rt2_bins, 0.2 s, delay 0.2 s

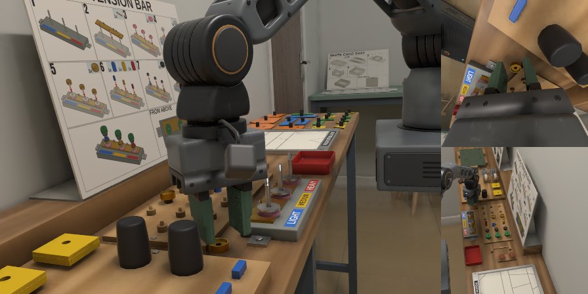R 343 507 30, 0 -1 -100, 72 69 0, 32. Camera 182 906 202, 36 -91 -19, -93 -35 -8

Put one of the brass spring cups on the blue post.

0 128 127 130 130 129 152 168
